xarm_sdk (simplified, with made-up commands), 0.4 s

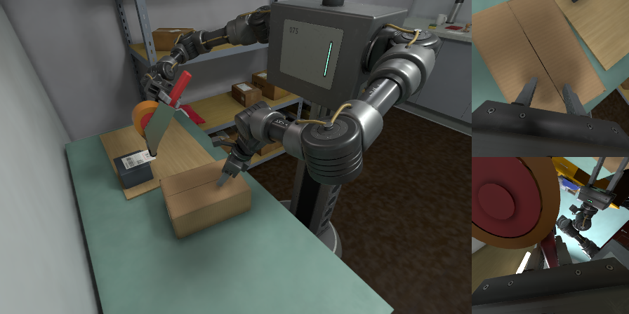R 513 -202 339, 11 99 7, -76 13 -64, 22. L 459 -17 119, 30 -38 -88, -79 -61 0, 51. Base. Camera 797 508 695, -47 -63 -62, -79 61 -2
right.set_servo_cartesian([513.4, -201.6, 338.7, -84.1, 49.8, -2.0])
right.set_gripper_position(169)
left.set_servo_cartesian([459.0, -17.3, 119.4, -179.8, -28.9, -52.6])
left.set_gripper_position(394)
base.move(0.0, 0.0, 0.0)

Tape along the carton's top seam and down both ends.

right.set_servo_cartesian([611.7, -116.6, 340.8, -73.9, 65.3, 5.5])
right.set_gripper_position(0)
left.set_servo_cartesian([457.0, -16.9, 110.8, -179.9, -28.1, -52.7])
left.set_gripper_position(386)
